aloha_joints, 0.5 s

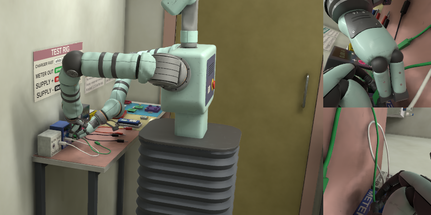R joints 76 38 -109 106 -4 -48 60, 465 -15 38, 76 -1 -65, 1 100 0, 0, tips 15 30 90, 16 49 91, 5 36 62. L joints 93 28 -121 85 27 -2 48, 489 -18 36, 31 -3 -95, -2 100 -4, 6, tips 15 -26 90, 15 -51 91, 6 -38 52. Torso joints 335. Base. Camera -278 1605 651, 22 -94 -25, -97 -24 6
[1.626, 0.482, -2.109, 1.479, 0.479, -0.028, 0.841, 0.08, 0.015, -0.026, 0.090, 0.015, -0.051, 0.091, 0.006, -0.038, 0.052, 1.326, 0.656, -1.910, 1.846, -0.068, -0.830, 1.053, 0.00, 0.015, 0.030, 0.090, 0.016, 0.049, 0.091, 0.005, 0.036, 0.062, 0.335, 0.000, 0.000, 0.000]

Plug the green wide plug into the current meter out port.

[1.626, 0.480, -2.112, 1.473, 0.479, -0.022, 0.841, 0.00, 0.016, -0.039, 0.085, 0.018, -0.038, 0.084, 0.006, -0.038, 0.053, 1.330, 0.652, -1.907, 1.817, -0.075, -0.798, 1.050, 0.02, 0.015, 0.029, 0.091, 0.015, 0.050, 0.092, 0.005, 0.036, 0.063, 0.335, 0.000, 0.000, 0.000]
